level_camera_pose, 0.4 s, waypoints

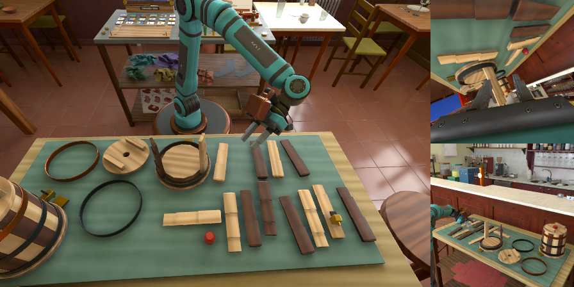R 128 510 441, -65 54 -54, 47 -27 -84, 46. Base. Camera 661, 2 76 64, 100 -3 0
R532627360435554446547473416046 B500500500

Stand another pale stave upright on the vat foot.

R550635372457531415584479450046
